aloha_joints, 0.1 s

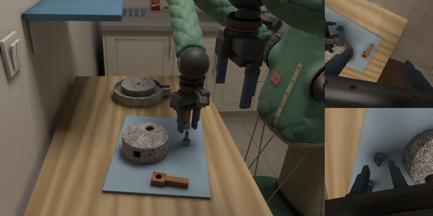R joints 126 5 -113 101 -56 67 -23, 624 211 78, 0 0 -100, 97 26 0, 40. L joints 154 62 -128 110 122 -101 41, 609 414 302, 0 0 -100, 0 100 0, 110. Torso joints 470. Camera 899 923 571, -23 -84 -49, -97 24 3
[2.685, 1.083, -2.226, 1.918, 2.122, -1.765, 0.724, 1.00, 2.194, 0.083, -1.976, 1.766, -0.983, 1.176, -0.398, 0.36, 0.470]

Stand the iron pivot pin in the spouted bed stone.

[2.686, 1.083, -2.226, 1.919, 2.122, -1.765, 0.724, 1.00, 2.180, 0.078, -1.991, 1.780, -1.011, 1.148, -0.381, 0.36, 0.470]
